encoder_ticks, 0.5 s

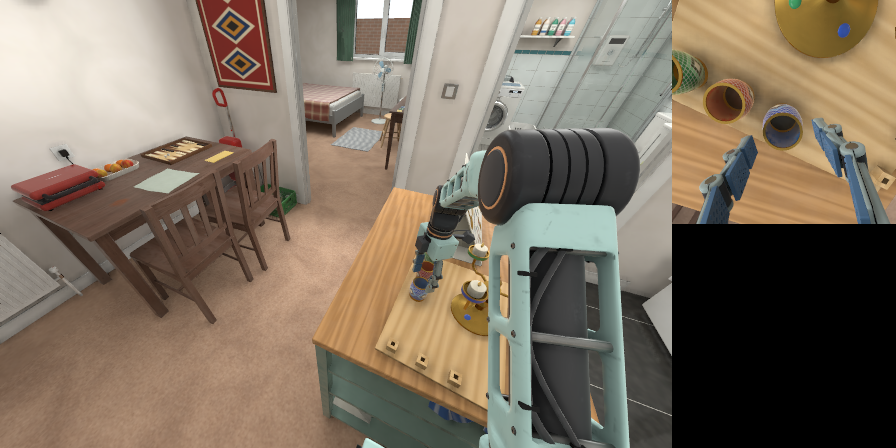R joints -19 39 -8 93 6 49 62, 549 127 909, 0 -1 -100, -79 -61 1, 71. Torso joints 361. Base. Camera -2 171 1509, 70 33 -63, 42 -91 0
1828,2490,1962,3106,2116,2605,2755,71,361,0,0,2048

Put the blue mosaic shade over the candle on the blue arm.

1832,2509,1966,3108,2118,2582,2746,71,361,0,0,2048
